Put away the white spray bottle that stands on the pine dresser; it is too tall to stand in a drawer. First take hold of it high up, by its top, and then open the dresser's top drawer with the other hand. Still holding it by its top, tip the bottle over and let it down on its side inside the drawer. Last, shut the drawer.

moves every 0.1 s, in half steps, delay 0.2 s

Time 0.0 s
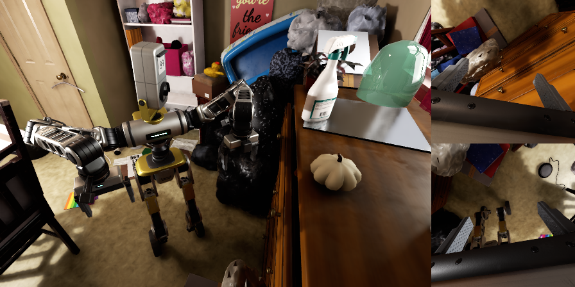C538 R419635347500600500410500457110e361593387 L520634395500600500590500543110e525592465

hold
R500494500 L500494500
R500480500e500482500 L500480500e500482500
R500464500e500464500 L500464500e500464500
R500454500e500456500 L500454500e500456500
R500454500e502456501 L500454500e498456499
R500460500e500458500 L500460500e500458500
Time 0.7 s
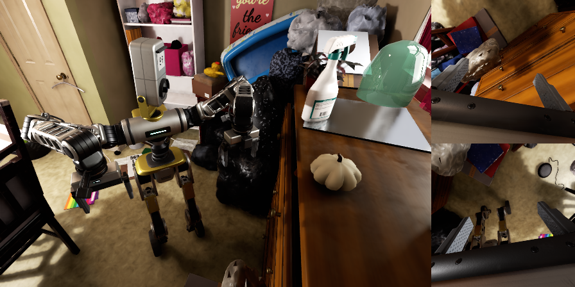C538 R419629347500600500410500457110e361589387 L520629395500600500590500543110e525588465

R500476500e496468499 L500476500e504468501
hold
hold
hold
hold
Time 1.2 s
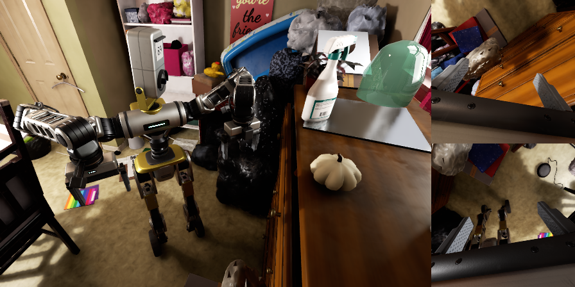C538 R419622347500600500410500457110e360580387 L520622395500600500590500543110e525579465

hold
R508502501501500498460 L502494505499496504460
R520506499500498494460 L507490509495490507460
R536512501500496489460 L513482516491482514460
R551516502501494485500 L516474521488476519471
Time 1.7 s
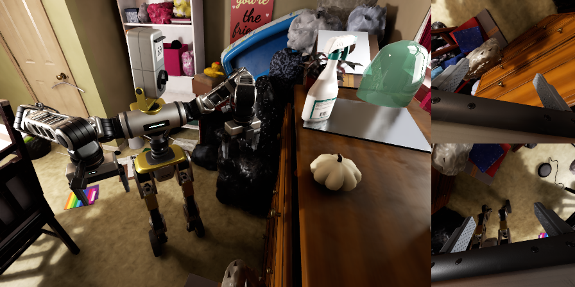C538 R421623347502600500410502457070e361581386 L520621396498600499589503546078e526580467

R566522502501494481500 L523466530486468527500
R579524500500492477500 L528460534481462531500
R588526506502492473500e525516484 L531454537479458533500
R591524507503492471500e527516487 L532450540478456534500
R591522509503494471500 L534450541480456535500e531540570
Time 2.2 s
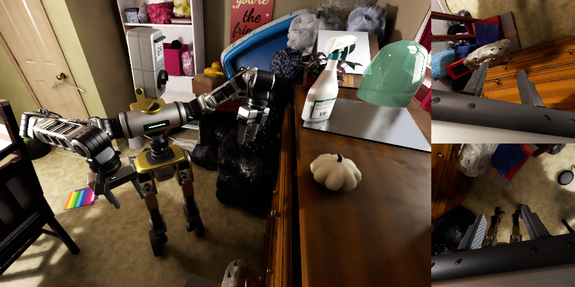C538 R440628348521598502415519451059e367585382 L526611404477595479566531568049e534584483

R593520510503496469500 L534450539480456535500e531550563
R594518512506496468500 L537452538478456534500e526550559
R593516514506498468500 L537450538478456534500e518548558
R592512516506500468500 L537448538480456535500e515550551
R592510518506500468500 L537448538480456535500e513552544
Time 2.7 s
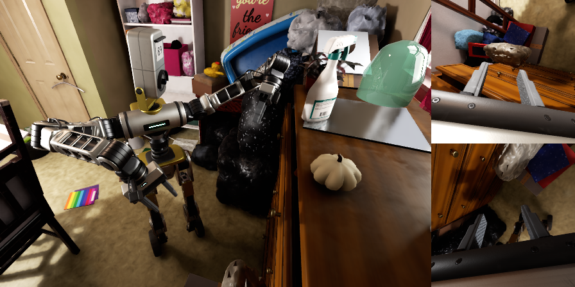C538 R463633350544589508425542449059e373590379 L535599413464579450524559577049e540594497

R592510518507502466500 L541450537478456534500e510550542
R592508518509504465500 L541448539478456534500e507550537
R592504518512508464500 L543446540478456534500
R592502518512510462500 L544448541480456535500
R592500516513512460500 L544448542480456535500
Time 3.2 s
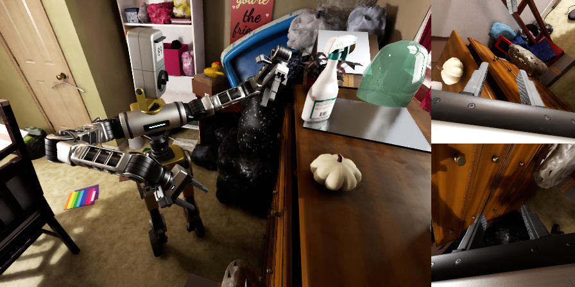C538 R490636356572568512442569456059e383601374 L547583425471552420467573559049e543610512

R589500515515516461500 L544450541478456534500
R584500511517520462500 L546448541477454536500
R579500507519522462500 L546448543477454536500
R571504499520526465500 L547448546478456534500
R562508496521530467500 L547450546478456534500
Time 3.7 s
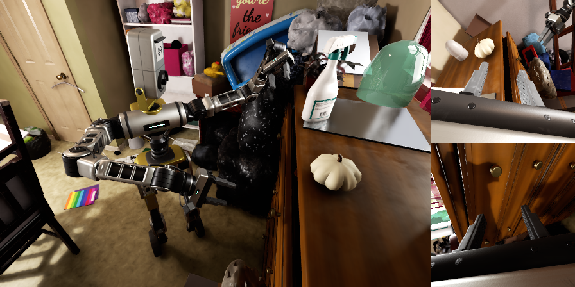C538 R512636360591540508463589473059e391611373 L558570436493529405429565525049e543616517

R553512490522532470500 L549452545480456535500
R544518487523534473500 L549452545480456535500
R534524483524534477500e543502516 L549454534478454534500e503492493
R525526484522534481500e542502518 L550458521478454534500
R517528483518530486500e538500519 L550466504477456536500
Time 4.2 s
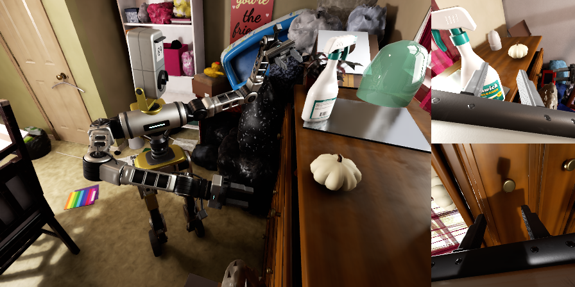C538 R527640358598514486486599501059e402618375 L571557448526512404410539480049e542618520

R510524485515526489500e530502516 L547468495479460533500
R506516490511518494500 L538476485484466526500
R502514494508512497500 L529484479488472521500
R501506496 L521492480491482514500
L513496488495488509500
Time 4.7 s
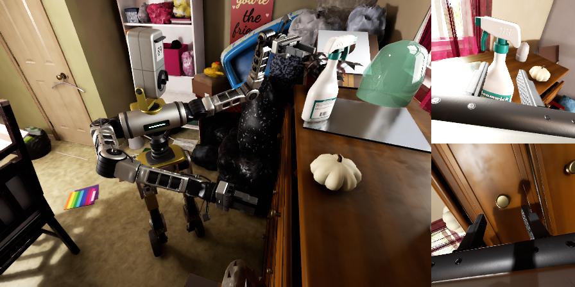C538 R530646354594507465499598518059e411619379 L583548448557508418418507444049e543613515

L506498496
hold
L500500500
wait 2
L504500495
L508500490500502500500
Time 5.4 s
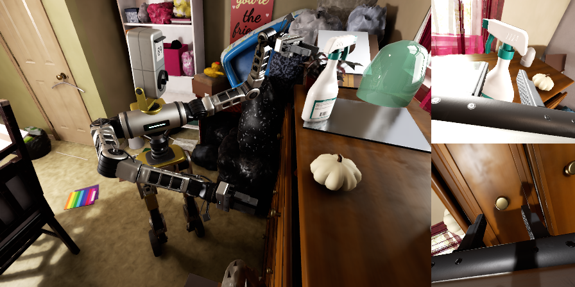C538 R531646354593507464500598519059e411619380 L585548445562509422422500438049e543610513

L513502483500504500500
L516502476500504500500
L520502469500504500500
L524504464
L530504462
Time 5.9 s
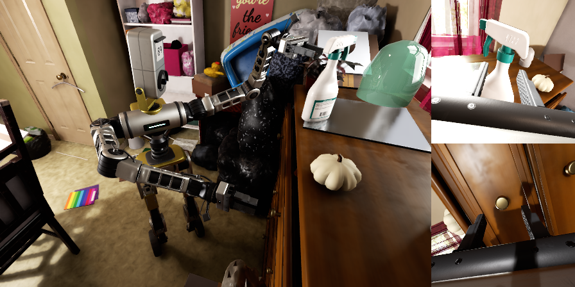C538 R531646354593507464500598518059e411619380 L589548441560509421420500440049e543609511

L530504460
L527504463
L524504466
L518502475
L511500483
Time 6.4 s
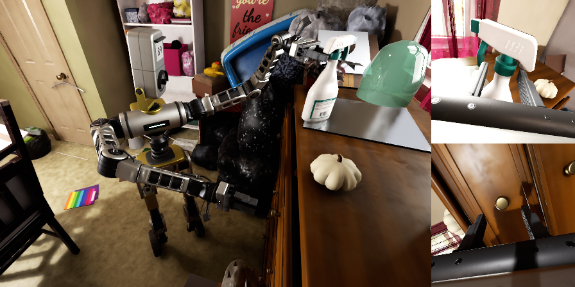C538 R531646354593507464500598519059e411619380 L597549430559509420420500440049e544606505

L505500491
L503500497
hold
hold
L502502501500500500460
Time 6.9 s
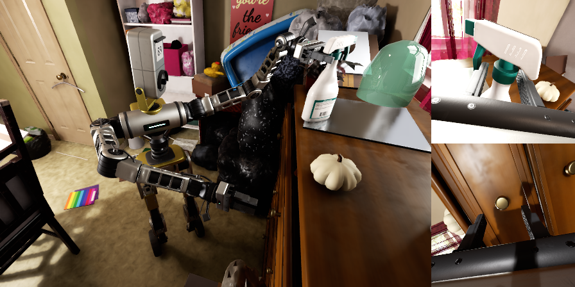C538 R531646354593507464500598519059e411619380 L598549427559509420420500440049e544605504

L500502500500500500460
L500500500500500500465
L502500501
hold
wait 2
R505500498 L500494500
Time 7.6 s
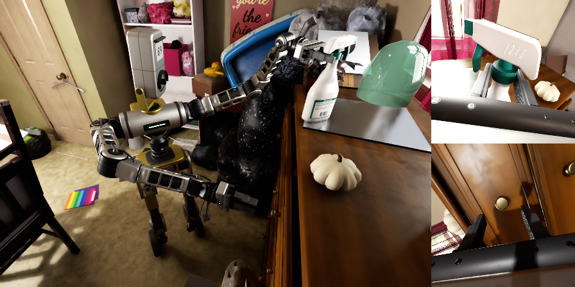C538 R531646354593507464500598519059e411619380 L599549427559509420420501440036e544605504

R510500495 L500488500
R516502493 L492474499498498499500
R521500489 L480462497498496499500e492474493
R529500485 L462462494498490499500e491474496
R536502484 L446466490499482497500
R540502485 L429478484498476499500
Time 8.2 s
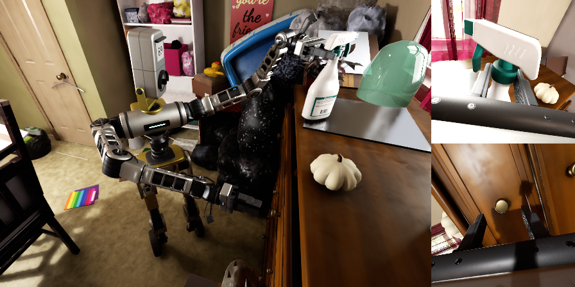C538 R534647352593507464500598519059e415621381 L598546427561510421421500439036e543602502

R537500486 L414486478498472499500
R530496488 L409494474498470499500
R523500490 L409496469499468497500
R516504493 L413500464499468497500
R508504495 L414502463500468500500e470448450
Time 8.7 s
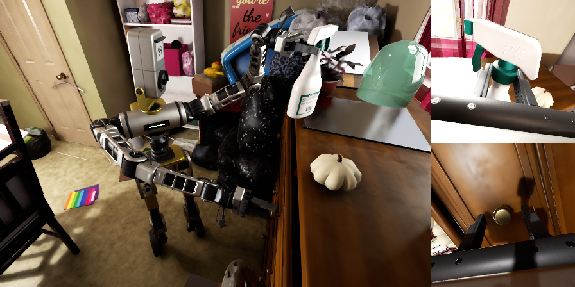C538 R545647349593507464500598519059e426630390 L578541422577509437437500423036e540595498

L417510460500468500500e464446443
R498500499500500500460 L420516458499468497500e460452436
R498500499500500500460 L427528455498468499500e454456435
R500500500500500500460 L432536453500468500500e443452442
R499502502500500500470 L441536458500472500500e438452450
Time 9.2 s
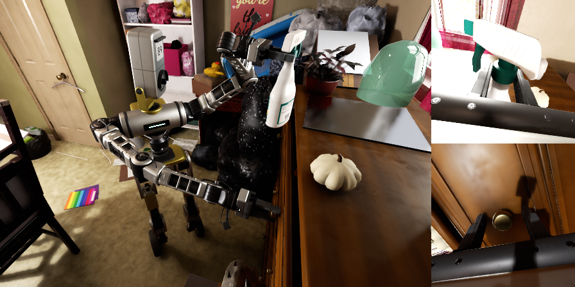C538 R547647347593507464499598519058e429635395 L556544411593509463463500407036e532582483

L449532465501476498500e441460458
L464524476501482498500e455474468
L478512485500490500500e470486478
L490504494500496500500e484492492
Le490492503
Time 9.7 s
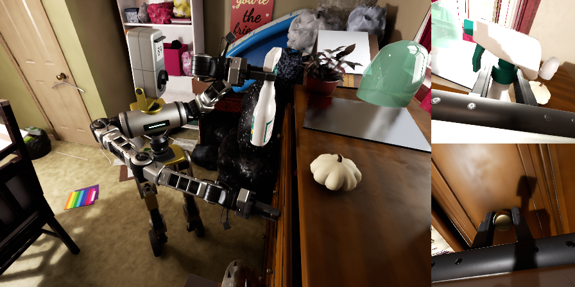C538 R547647347593507464500598519030e430635395 L541553401599508487487500401036e517571470

hold
hold
R497502503
R494500504
R488498508
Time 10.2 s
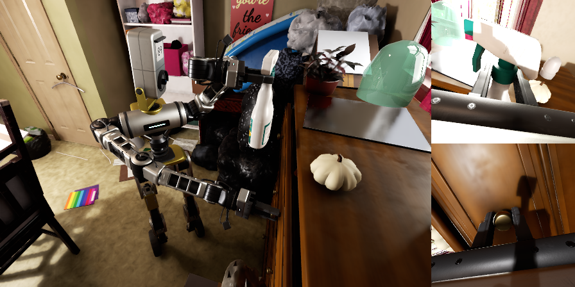C538 R547647347593507464500598519030e429635394 L540554400599509489489500401036e515569469

R477500508
R463500512
R449502515
R437502519
R427502521
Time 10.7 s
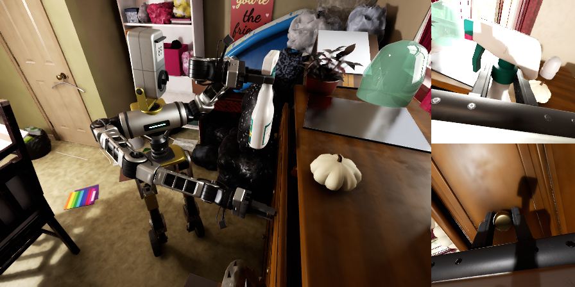C538 R543647348593506464500598518030e423628388 L540554400599509489488500401036e515570469

R419502522 L497496501
R413502525
R412502524
R410502523
R410504523
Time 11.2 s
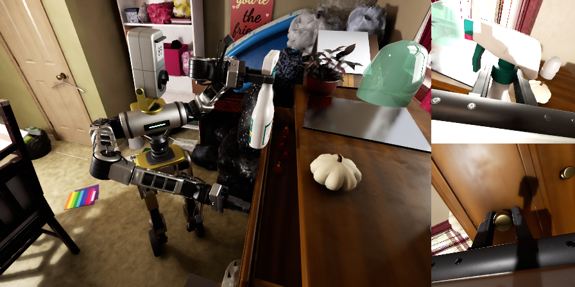C538 R523647354593506464501598518030e404617376 L540554400599509489489500401036e515570469

R410504523
R410504521
R415504521e427476495
R425502516
R439502513
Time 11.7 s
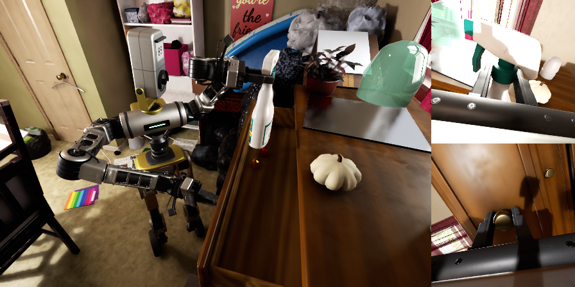C538 R499647361593506464501598518030e384612371 L540554400599509489489500401036e515570469

R456502509
R469502503
R483502500
hold
hold
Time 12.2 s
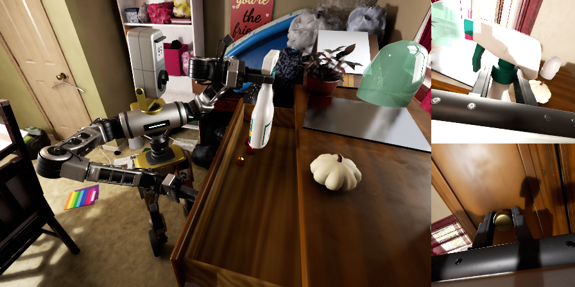C538 R485647365593506464501598518030e371609371 L540554400599509489489500401036e515570469

L497506497
L496516494e496498500
L494532487503502499500e495496502
L494540483504504500500e501500498
L493550478509510504500e513510499
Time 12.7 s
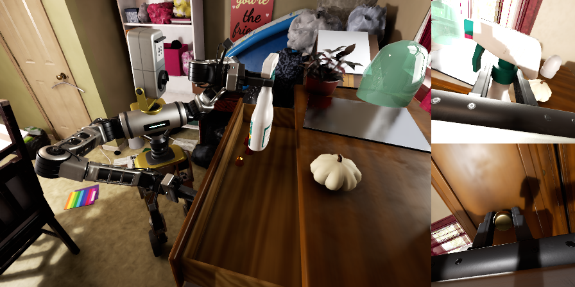C538 R484647365593506464501598518030e371609371 L540558398599509488488500401036e515569469

L494556476513518505500e521514502
L496554477521524508500
L497548480526530510500
L498542482528536511500
L498538482531540510500
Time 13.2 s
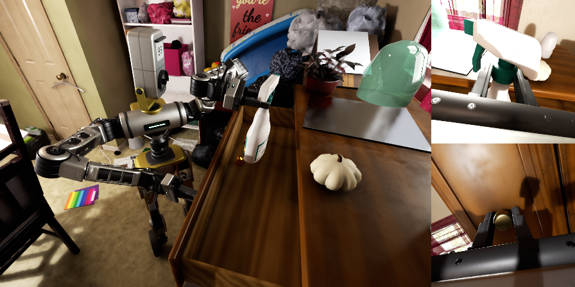C538 R484647365593506464501598518030e371609371 L539572393595516475473512404036e519572470

L500538483532540510500
L499538485534540513500
L501538487534540513500
L501538487534540513500
L500538489534540511500
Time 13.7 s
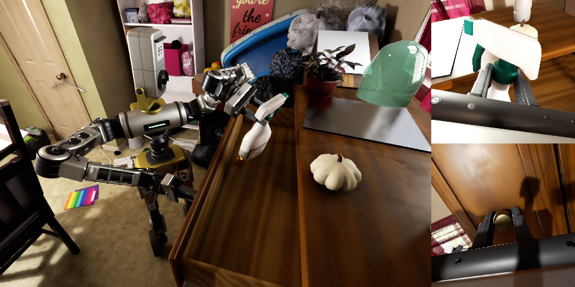C538 R484647365593506464501598518030e371609371 L540585388575541448435533431036e530580479

L498538489534540511500
L498538489532540510500
L498538493534538511500
L498538493534540511500
L498538493534540511500
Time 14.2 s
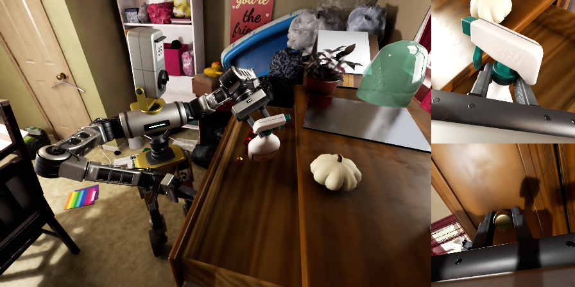C538 R484647365593506464501598518030e371609371 L540595385551563441414538467036e535586481

L497538492532538510500
L497538492531534508500
L495542485528528506500
L493544478524522505500
L493552474521516502500
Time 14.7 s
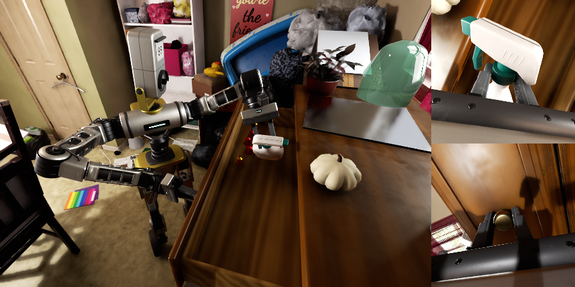C538 R484647365593506464501598518030e371609371 L540607383523583449405531509036e537590477

L493556474519508496500
L493562474520502493500
L492564476523502490500
L493566480526500488500
L494564487528500487500
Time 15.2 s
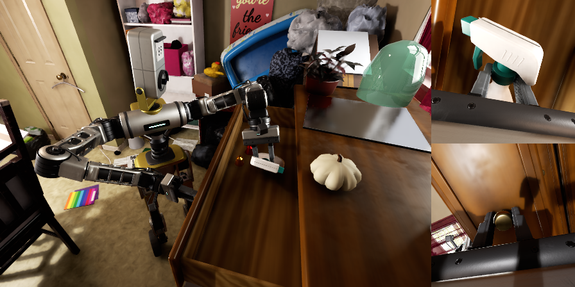C538 R484647365593506464500598518030e371609371 L539623375518590461407528523036e536594467

L495562492526500488500e478506457
L495562492520500493500e484510470
L497558492515500495500e492518477
L498554495510500495500e498520484
L497548497510500497500e497518486
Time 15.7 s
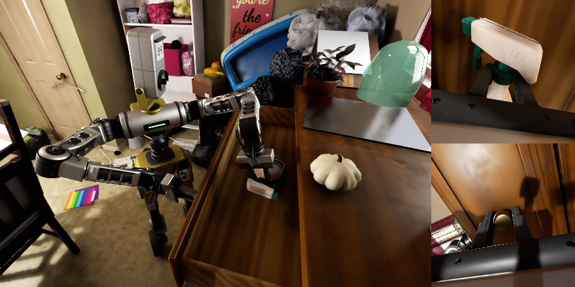C538 R484647365593506464500598518030e371609371 L537640371526595481410531531036e530596454

L497544497508500497500e495514485
L498538495505500498500e497512490
L499534497504500500500e499514491
L498526499504500500500e498512493
L498520499503498499500e499508497
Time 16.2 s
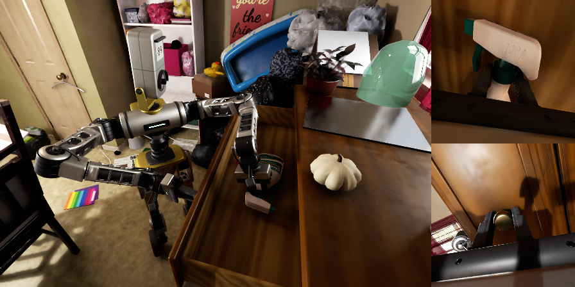C538 R484647365593506464500598518030e371609371 L537654370529595489412531535036e529601448

L499514497e500504500
L499510497500498500500e501504503
L498504499e502504505
Le502500505
L498500499
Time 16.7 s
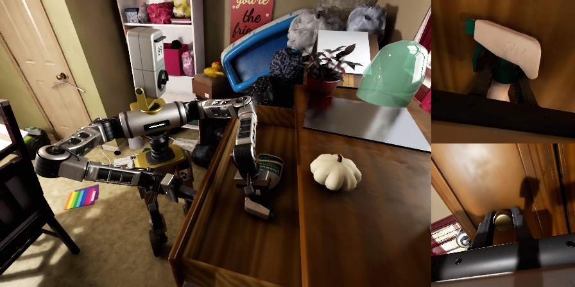C538 R484647365593506464500598518030e371609371 L537658370531595492412532536036e528603446

hold
hold
hold
L498502499497498503515
hold
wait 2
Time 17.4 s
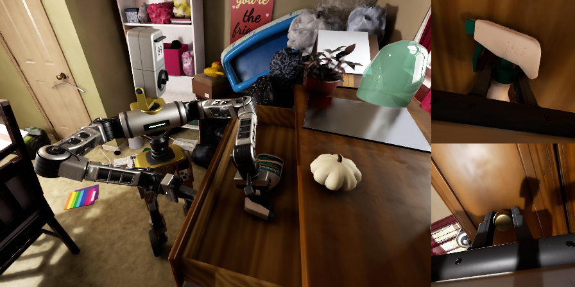C538 R484647365593506464500598518030e371609371 L537658370530595491412531535050e529603446

R498502495
L500498500
L497492501
L493482502
L492468503
L489454506499500497500
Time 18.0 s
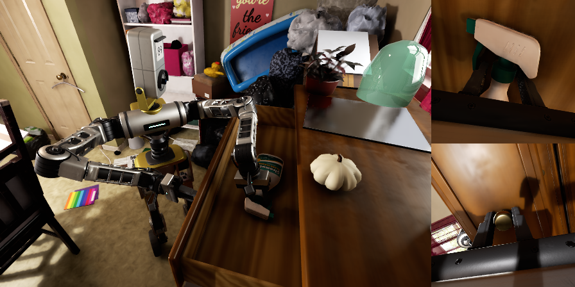C538 R484647365593506464500598518030e371609371 L537657370529595490411531535051e529603447

L488440508498500495460
L489428513497502492460
L489416517495502490460
L492408521494500489487e488454525
L487412523494500489500e487454527
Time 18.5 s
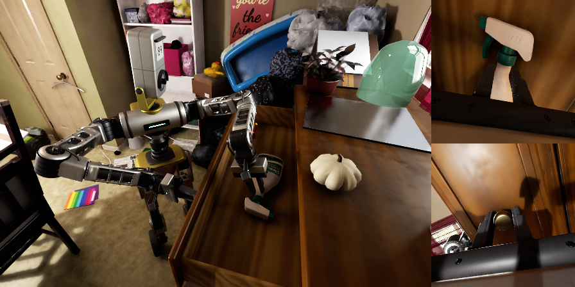C538 R484647365593506464500598518030e371609371 L534644372533594488413535535013e528597449

L478422528494500487500
R498502495502500501525 L468438533493500484500
L455454539492500486500
R497502497 L442470546494502487500
R497500501 L431486553494502487500
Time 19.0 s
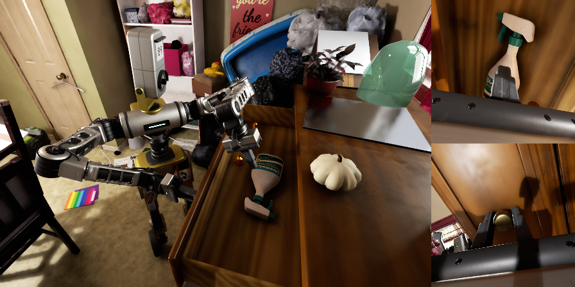C538 R484647365593506464500598519033e371609371 L529622379544588482418547532000e525585457

R493498502 L425496555494500487500
R484498502 L423500556494500487500
R471498502 L420500557494500487500e475468514
R462498498 L420500557494500487500e468464511
R456496496 L423506554494500487500e464468503
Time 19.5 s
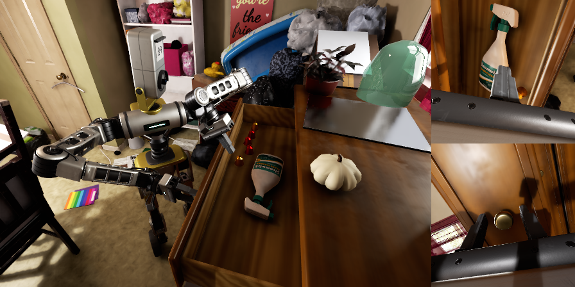C538 R482647365593507465500598519055e368609371 L510618393554580476425559530000e523579464

R456496492 L433516547494500487500e455462506
R463498490 L447530538494500487500e451464505
R471500491 L461546528494500489500e461478491
R479500492 L481562516494500489500e473494475
R491500496 L500576504494500487500e478504462
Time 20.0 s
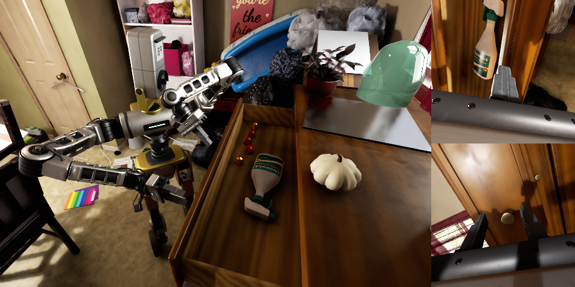C538 R470646363593507464500598519055e355610373 L490622408565570471435572525000e510568465

R496500499 L509580499494502487500
L512572496495502490500
L512556496496500494500
L512538496497500497500
L510522497499500497500
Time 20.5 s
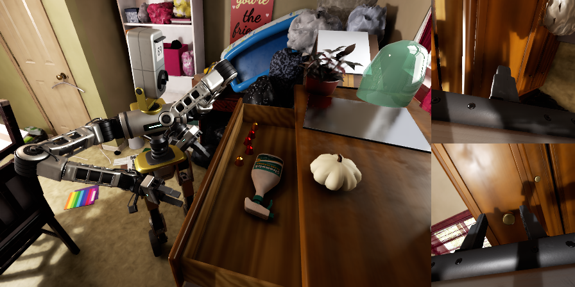C538 R468646362593507464500598519055e353610374 L491642408572561467443580521000e506571454

L505510498
hold
hold
hold
L504500500
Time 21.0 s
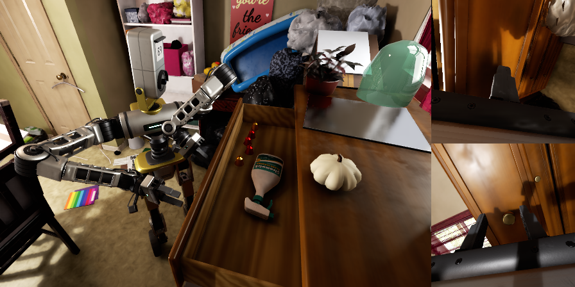C538 R468646362593507464500598519055e353610374 L493646408573559466445581520000e506572453

L507500498
L514500497
L522500493
L534500489
L546500487
L560500484499500497500
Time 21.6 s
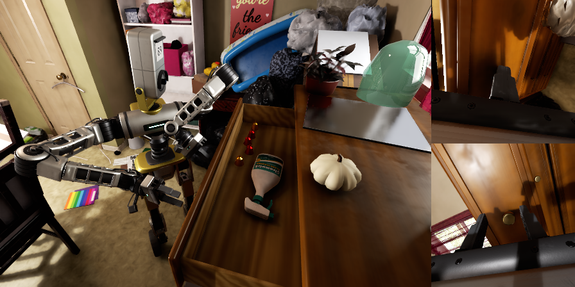C538 R468646362593507464500598519055e353610374 L496646407573559466444581521000e508573454

L569500482e538508530
L576500480e540510535
L579500479e547518535
L581500480e556536532
L581500480e566552530
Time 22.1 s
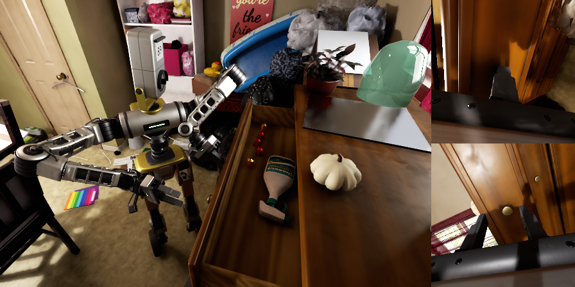C538 R468646362593507464500598519055e353610374 L510646403573559465445581521000e518575461

L581500480e566560530
L583500480e557558530
L583500480e544550530
L583500480e537548527
L583498480e531544525
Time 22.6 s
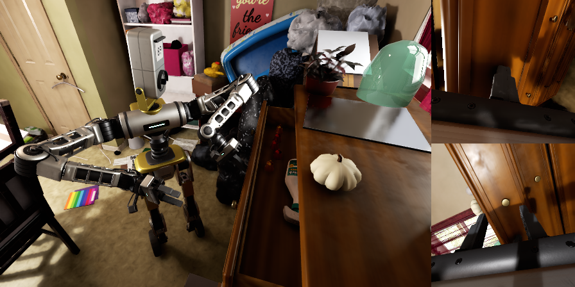C538 R468646362593507464500598519055e353610374 L531646397573559465445581521000e533588469

L583498480e528544522
L582500482
L579500483
L572500485
L567500487
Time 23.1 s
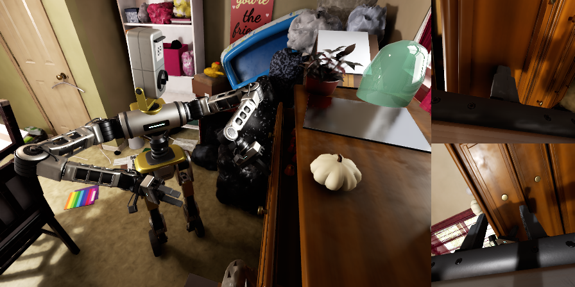C538 R468646362593507464500598519055e353610374 L551646392573559465445581521000e541599475

L558500488
L549500491
L536500495
L529500496
L522500498
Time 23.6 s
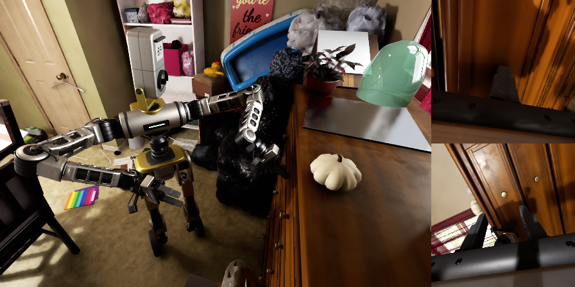C538 R468646362593507464500598519055e353610374 L566646388573559465445581521000e542602476

L517500500
L517500500
hold
L518500498
hold
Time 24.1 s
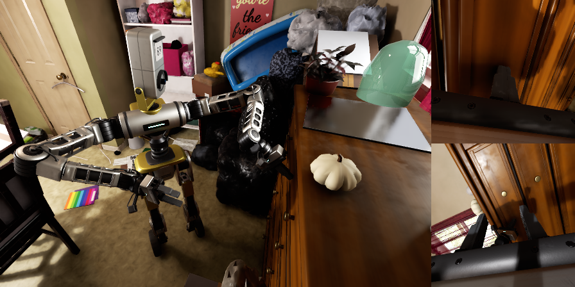C538 R468646362593507464500598519055e353610374 L569646387573559465444580521000e543603476

hold
L510500502
L503498503
L486496508
L467496513
L445496515
L436496516500500500540e493484497
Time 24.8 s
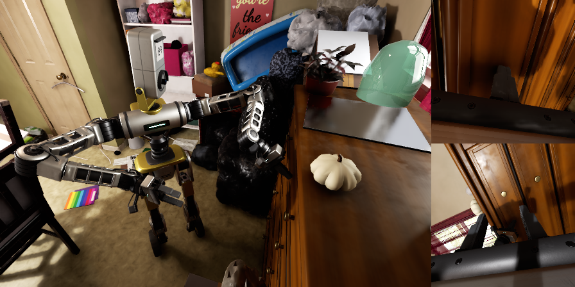C538 R468646362593507464500598519055e353610374 L567646388573559466445581520000e543603477

L436500516500500500540
L445502515500500500540
L457504511500500500530
L469504507
L483502504
